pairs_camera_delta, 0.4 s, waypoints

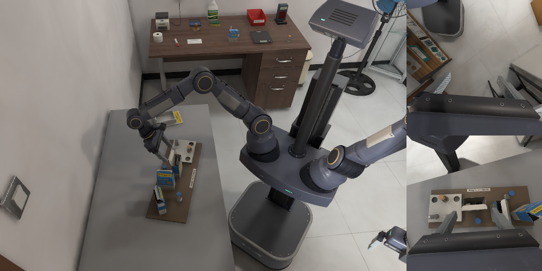R -164 74 1225, 50 63 59, -11 72 -68, 82. L 565 367 807, 0 68 73, 81 43 -40, 110. Base. Camera 1930, 0 -68 -73

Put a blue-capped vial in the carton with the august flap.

R: position x=+17 y=-1 z=-66 rotation rx=+1.4 ry=-2.0 rz=+7.8 grip=-46 | L: position x=+0 y=+0 z=+0 rotation rx=+0.0 ry=+0.0 rz=+0.0 | base forward=+0 left=+0 turn_left=+0.0
